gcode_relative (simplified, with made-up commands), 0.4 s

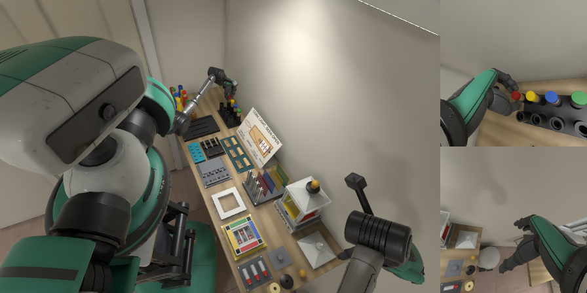R 577 -132 384, 0 0 -100, 100 0 0, 96, tips 15 -12 123, 21 106 124, 4 106 125, -13 107 122, -28 104 102. L 281 754 103, 0 -1 -100, -57 -82 1, 23, tips 15 -27 124, 23 -65 125, 6 -66 125, -10 -40 66, -22 -39 60. Base. Camera 254 -248 894, -1 62 -78, 100 3 1

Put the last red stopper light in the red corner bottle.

T2 G91 G1 X0.1 Y-0.4 Z-1.9 A0.0 B0.0 C0.0 S12.2
T2 M100 (thumb) -0.1 -2.8 0.0
T2 M100 (index) 0.0 4.5 0.6
T2 M100 (middle) 0.0 3.2 0.0
